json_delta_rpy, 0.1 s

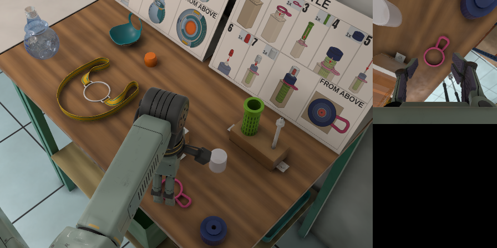R 589 -153 46, 0 0 -100, -70 -71 0, 76. Camera 386 -564 863, 31 51 -80, 86 -52 0

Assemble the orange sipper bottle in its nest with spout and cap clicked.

{"arm": {"position": {"x": 0.8, "y": 0.3, "z": -6.4}, "grip": 0.57}}
